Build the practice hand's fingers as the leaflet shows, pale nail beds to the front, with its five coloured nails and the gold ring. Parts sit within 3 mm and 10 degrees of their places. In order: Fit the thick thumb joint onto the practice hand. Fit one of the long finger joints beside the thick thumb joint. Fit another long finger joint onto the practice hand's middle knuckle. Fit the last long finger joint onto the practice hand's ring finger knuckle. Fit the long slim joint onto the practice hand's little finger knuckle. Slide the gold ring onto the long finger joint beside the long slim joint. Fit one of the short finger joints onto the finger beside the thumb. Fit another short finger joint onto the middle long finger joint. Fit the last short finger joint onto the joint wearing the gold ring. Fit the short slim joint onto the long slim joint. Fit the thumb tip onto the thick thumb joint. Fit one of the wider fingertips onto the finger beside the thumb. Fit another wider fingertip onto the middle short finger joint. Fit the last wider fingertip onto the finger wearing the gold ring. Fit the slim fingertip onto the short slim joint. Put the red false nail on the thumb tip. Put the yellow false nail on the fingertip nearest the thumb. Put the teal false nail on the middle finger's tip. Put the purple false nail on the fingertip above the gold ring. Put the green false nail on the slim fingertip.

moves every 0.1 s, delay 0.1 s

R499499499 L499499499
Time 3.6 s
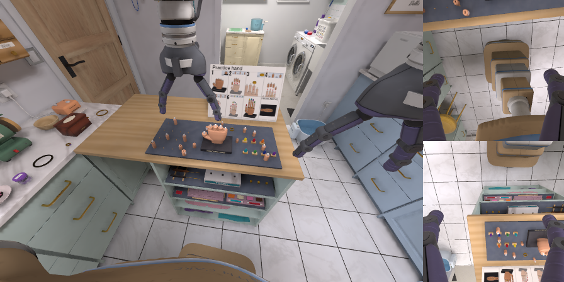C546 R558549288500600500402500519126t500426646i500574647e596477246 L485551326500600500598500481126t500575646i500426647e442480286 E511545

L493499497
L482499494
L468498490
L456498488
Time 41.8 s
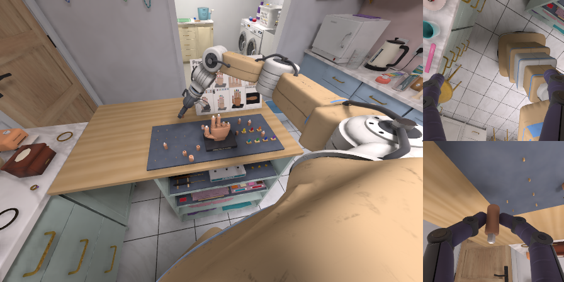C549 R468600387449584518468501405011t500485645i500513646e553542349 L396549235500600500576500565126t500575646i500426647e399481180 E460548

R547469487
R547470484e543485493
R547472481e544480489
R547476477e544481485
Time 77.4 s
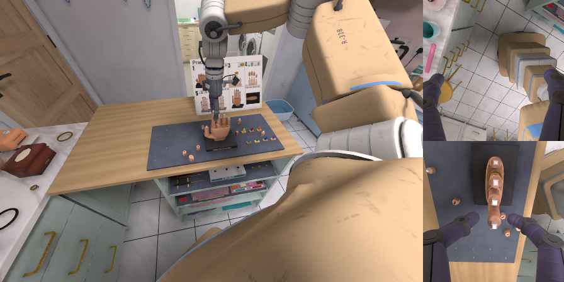C549 R501584365500600500519500402036t500474646i500526646e548502340 L396549235500600500576500565126t500575646i500426647e399481180 E460548

R510484508
R515490513
R521499520500499500500
R528508526
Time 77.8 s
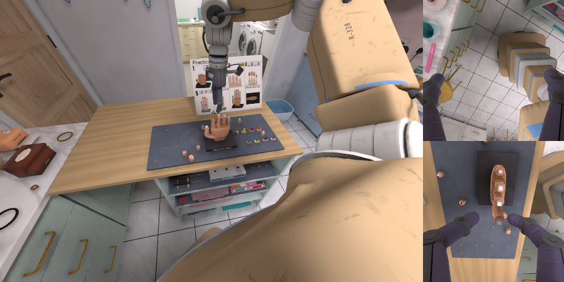C549 R506578370500600499519499402036t500474646i500526646e550501339 L396549235500600500576500565126t500575646i500426647e399482181 E460548

R532517530501499499500
R534523531501499499500
R533527530
R532529530501499500500
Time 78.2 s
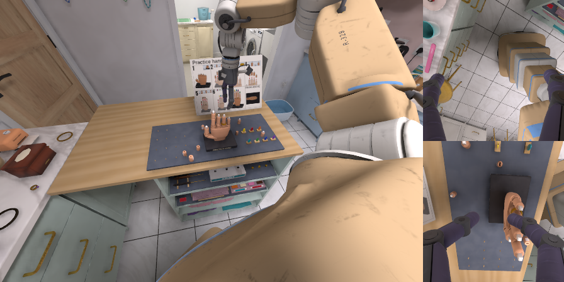C549 R518586383500600499521499402036t500474646i500526646e553507342 L396549235500600500576500565126t500575646i500426647e399482180 E460548

R530531529
R529533528501499500500e494534512
R527535525501499500500e491540512
R525537522501499500500e487542510
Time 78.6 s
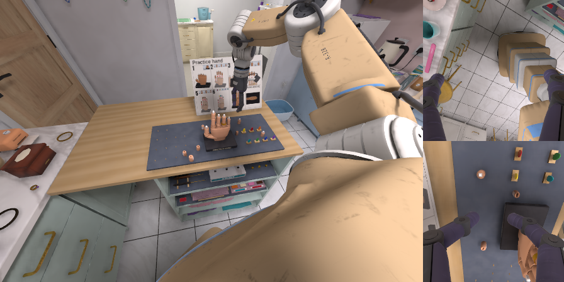C549 R531600395500600499522499402036t500474646i500526646e551520347 L396549235500600500576500565126t500575646i500426647e399481180 E460548

R520535517
R513530511
R506519505
R502507500
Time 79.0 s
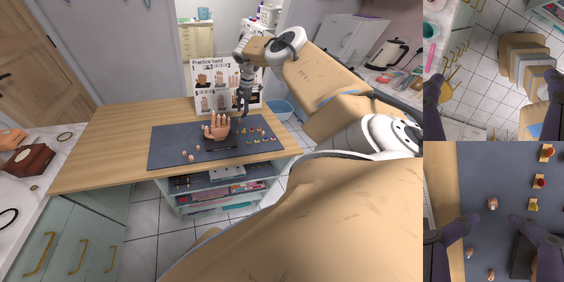C549 R538614402500600499523499403036t500474646i500526646e547532348 L396549235500600500576500565126t500575646i500426647e399482180 E460548

hold
hold
R499498498
hold
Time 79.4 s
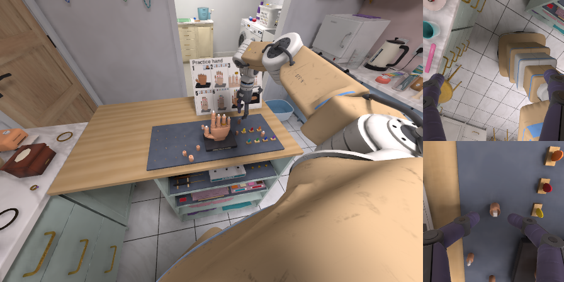C549 R538615403500600500523500403036t500474646i500526646e547532349 L396549235500600500576500565126t500575646i500426647e399482180 E460548

R500501498t500504500i500496500
R499509497
R498517496t500504500i500496500e494516501
R498521495t500504500i500496500e494519501
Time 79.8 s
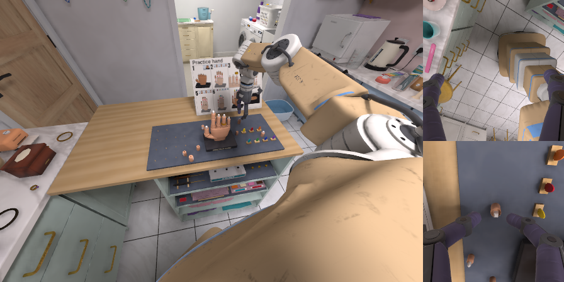C549 R538618403500600500523500403029t500477646i500523646e546535349 L396549235500600500576500565126t500575646i500426647e399482180 E460548

R499519496t500504500i500496500
R499513497t500504500i500496500
R500506498t500504500i500496500
R500502498t500504500i500496500
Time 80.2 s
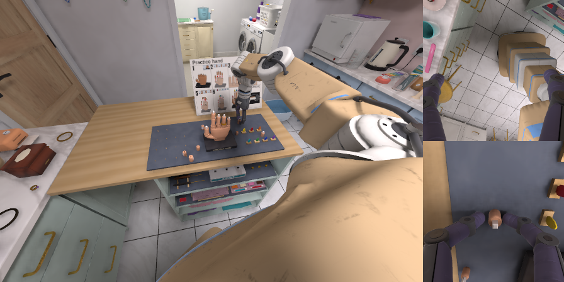C549 R537626402500600499523499403020t500482646i500519646e545540349 L396549235500600500576500565126t500575646i500426647e399482180 E460548

Rt500504500i500496500
Rt500504500i500496500
R500497497t500501500i500497499
R500493497t500505497i500491496
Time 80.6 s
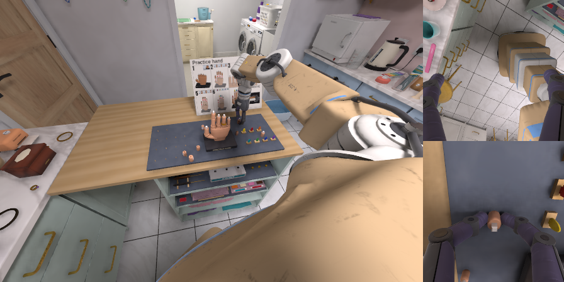C549 R537626402500600500523500403014t500485646i500516647e545540349 L396549235500600500576500565126t500575646i500426647e399482180 E460548

R500488497t500509496i500485494
R499481495t500511495i500484493
R496474492
R490466486t500511496i500484494
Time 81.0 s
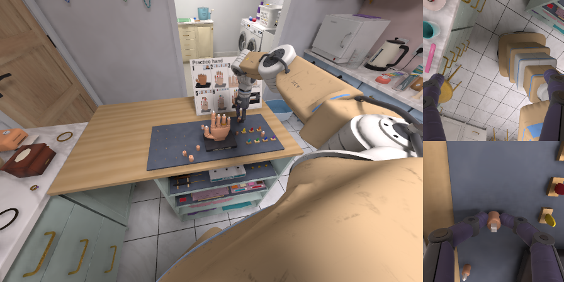C549 R537621402500600500523500403012t500486645i500514646e548535349 L396549235500600500576500565126t500575646i500426647e399482180 E460548

R485461479500501500500
R481458474i500483493
R478459472499501500500t500511495e510471494
R477461471e501470493
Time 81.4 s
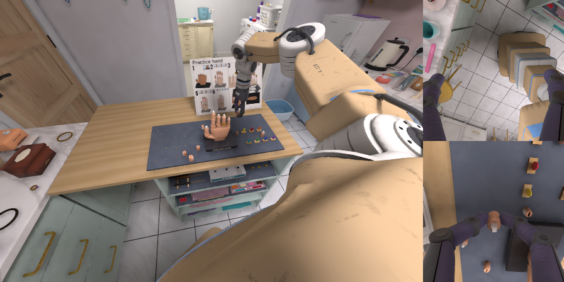C549 R530606394500600501522501402011t500486645i500514646e556523347 L396549235500600500576500565126t500575646i500426647e399482180 E460548

R475462470499501500500e497469492
R475463469e494470491
R474464468499501500500e490470490
R473466466499502500500e489470488
